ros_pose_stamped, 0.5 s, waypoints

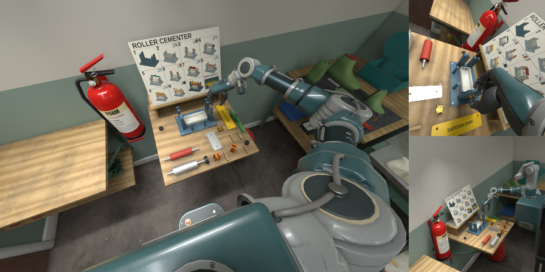R 568 -245 180, 1 3 -100, 51 86 3, 28, tips 15 26 124, 21 69 125, 4 69 125, -13 69 122, -28 71 109. Base. Head -19 59. Camera 118 -27 690, 48 -16 -86, -32 -95 0
pose: {position: {x: 0.5684, y: -0.2452, z: 0.1797}, orientation: {x: -0.262, y: -0.965, z: -0.017, w: 0.002}}
gripper: {position: 0.0278}
thumb: {thumb_x: 0.0145, thumb_y: 0.0258, thumb_z: 0.1244}
index: {index_x: 0.0211, index_y: 0.0685, index_z: 0.1251}
middle: {middle_x: 0.0042, middle_y: 0.0686, middle_z: 0.1252}
ring: {ring_x: -0.0130, ring_y: 0.0693, ring_z: 0.1221}
little: {little_x: -0.0279, little_y: 0.0707, little_z: 0.1093}
base: {forward: 0.0000, left: 0.0000, turn_left: 0.000}
head: {pan: -0.328, tilt: 1.033}

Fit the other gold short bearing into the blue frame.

pose: {position: {x: 0.5245, y: -0.2586, z: 0.1344}, orientation: {x: -0.536, y: -0.843, z: -0.029, w: -0.020}}
gripper: {position: 0.0276}
thumb: {thumb_x: 0.0147, thumb_y: 0.0256, thumb_z: 0.1244}
index: {index_x: 0.0211, index_y: 0.0686, index_z: 0.1251}
middle: {middle_x: 0.0042, middle_y: 0.0684, middle_z: 0.1251}
little: {little_x: -0.0279, little_y: 0.0709, little_z: 0.1093}
base: {forward: 0.0001, left: 0.0000, turn_left: 0.000}
